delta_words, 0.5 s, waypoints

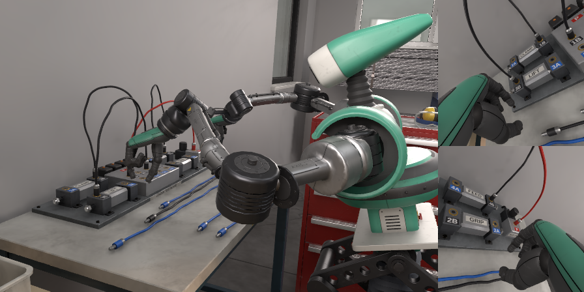R -4 293 1345, -4 97 24, -57 -22 79, 16, tips 15 25 124, 15 68 125, 6 44 74, -10 41 66, -22 39 59. L -182 289 936, -12 99 -6, 97 10 -23, 15, tips 14 -25 124, 15 -68 125, 7 -44 74, -10 -40 66, -21 -39 60. Base. Camera 413, 1 21 98, 100 -5 0

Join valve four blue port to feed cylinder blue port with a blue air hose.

R right 60 down 8 away 142 tipaway 18 ccw 16 tipright 24 close 1t500500500i499501500m500500500r500501500l501499499 L right 34 down 10 away 81 tipnear 30 cw 5 tipleft 6t500500500i500500500m500500500r500500500l500500500 B500500500
